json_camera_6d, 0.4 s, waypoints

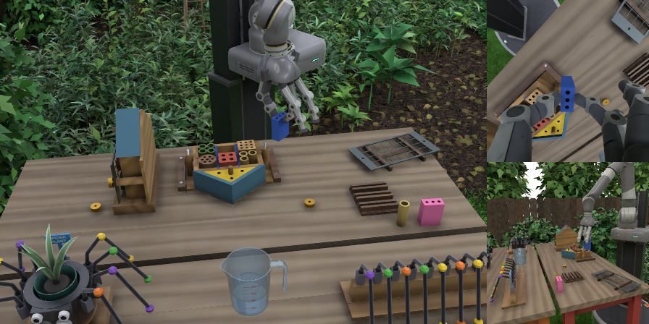R 104 -136 1423, 10 85 52, 77 27 -58, 19, tips 0 -23 176, 30 95 176, 0 19 178, -30 96 176. Base. Camera 863, -4 -83 -56
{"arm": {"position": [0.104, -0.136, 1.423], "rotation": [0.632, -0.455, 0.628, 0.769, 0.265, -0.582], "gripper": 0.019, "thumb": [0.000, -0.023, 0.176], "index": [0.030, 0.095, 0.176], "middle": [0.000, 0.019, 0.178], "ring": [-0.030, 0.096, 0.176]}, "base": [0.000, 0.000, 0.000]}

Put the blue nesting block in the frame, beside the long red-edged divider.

{"arm": {"position": [0.024, -0.133, 1.417], "rotation": [0.882, -0.287, 0.374, 0.467, 0.418, -0.780], "gripper": 0.004, "thumb": [0.000, -0.013, 0.173], "index": [0.030, 0.094, 0.176], "middle": [0.000, 0.005, 0.172], "ring": [-0.030, 0.094, 0.176]}, "base": [0.000, 0.000, 0.000]}
